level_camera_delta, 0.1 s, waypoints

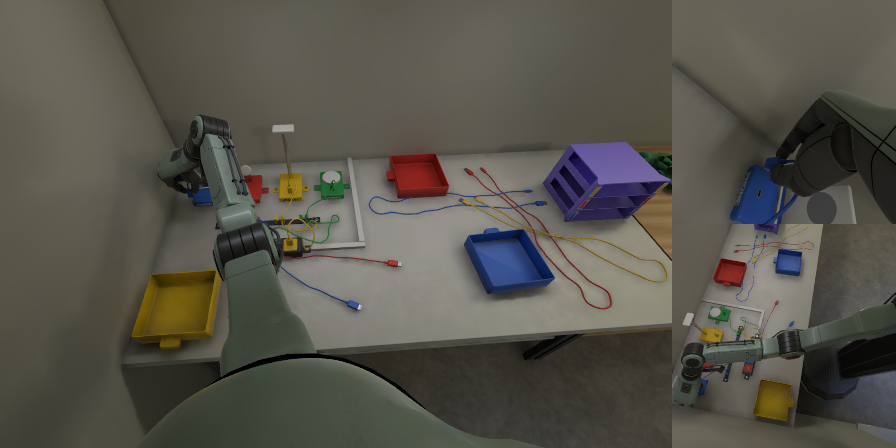R -427 651 647, -8 97 23, -100 -8 1, 0, tips 18 43 149, 21 71 151, 8 54 77, -13 51 68. Base. Head -17 51. Camera 720, 0 78 62, 100 0 0

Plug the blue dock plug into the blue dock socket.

R515500500522505507499t502510497i501489497m500500500r500499499 B500500500 E501500
